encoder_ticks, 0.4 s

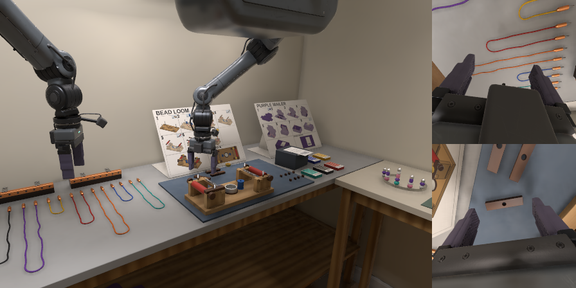R joints 63 21 -115 76 -50 -17 23, 415 -137 54, 0 0 -100, -85 -53 0, 89. L joints 85 51 -130 103 -48 -12 -156, 390 323 160, 0 0 -100, 91 -41 0, 94. Torso joints 776. Base. Camera -459 417 457, 78 -56 -28, -57 -82 2
2766,2288,740,2917,1475,1857,2308,89,3017,2629,570,3216,1507,1914,275,94,776,0,0,2048

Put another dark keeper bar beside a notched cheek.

2749,2275,737,2885,1489,1862,2295,89,3017,2630,569,3217,1507,1914,275,94,775,0,0,2048
